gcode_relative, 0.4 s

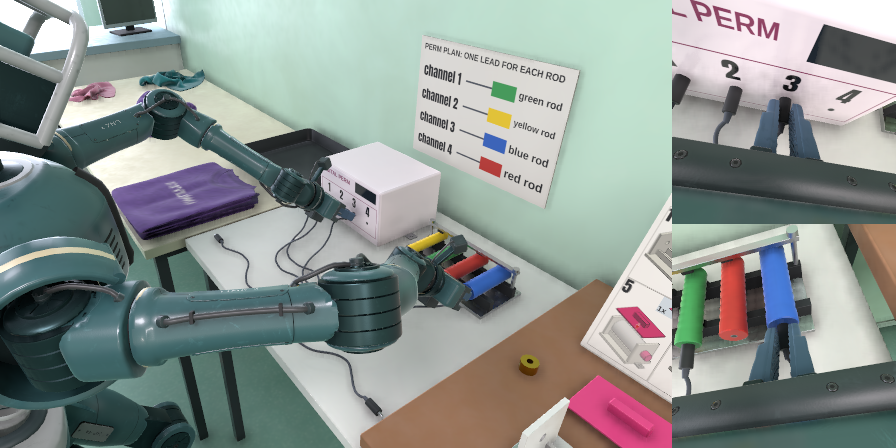R 698 -225 858, 78 0 -62, 1 -100 0, 12. L 693 149 858, 78 1 -62, 1 -100 0, 13. Base. Camera 72 -695 1481, 48 70 -53, 82 -57 -1

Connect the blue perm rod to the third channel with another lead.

T1 G91 G1 X0.2 Y0.6 Z-0.5 A0.0 B0.2 C0.0 S28.0
T2 G91 G1 X0.1 Y0.5 Z-0.1 A0.1 B-0.1 C0.1 S28.5
M100 (base) -0.4 0.0 0.0
